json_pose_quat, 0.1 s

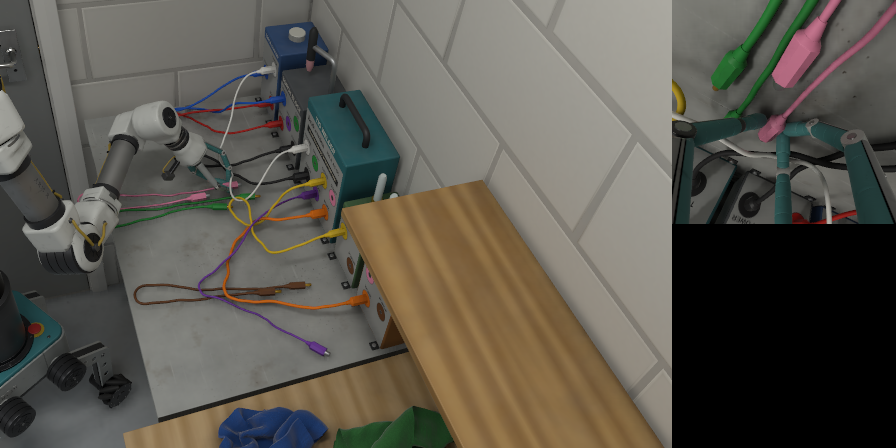R 553 -316 14, 48 -30 -83, 53 85 0, 13, tips 0 -28 199, 5 2 200, -5 2 201. Base. Camera -438 -1157 1372, 59 30 -75, 58 -81 13
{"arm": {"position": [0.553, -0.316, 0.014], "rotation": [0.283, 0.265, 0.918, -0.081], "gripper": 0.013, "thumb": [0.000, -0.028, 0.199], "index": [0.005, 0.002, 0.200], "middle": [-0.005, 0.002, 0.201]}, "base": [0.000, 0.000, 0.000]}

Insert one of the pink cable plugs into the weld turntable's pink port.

{"arm": {"position": [0.552, -0.318, 0.013], "rotation": [0.281, 0.273, 0.916, -0.083], "gripper": 0.000, "thumb": [0.000, -0.024, 0.199], "index": [0.000, 0.000, 0.199], "middle": [0.001, -0.001, 0.199]}}
